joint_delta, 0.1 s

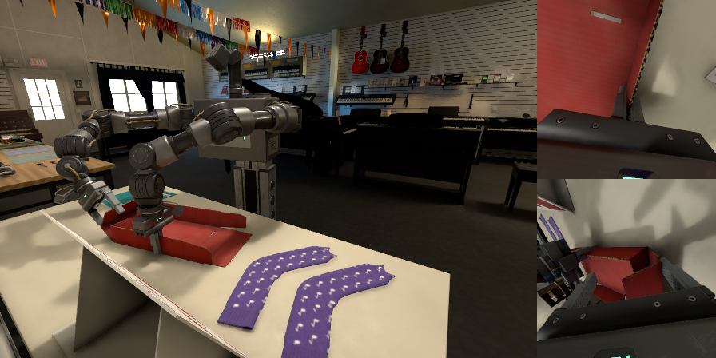R joints 91 39 -106 81 -45 32 -40, 596 -190 883, -3 64 -77, 2 -77 -64, 108. L joints 95 -11 -125 55 -62 24 72, 605 9 817, 0 1 -100, 100 4 0, 3. Torso joints 688. Base. Camera 1098 591 1254, -88 -37 -30, -38 92 -2

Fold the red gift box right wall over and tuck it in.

R503494508508499495514499 L497500499499503497501502 B500500500
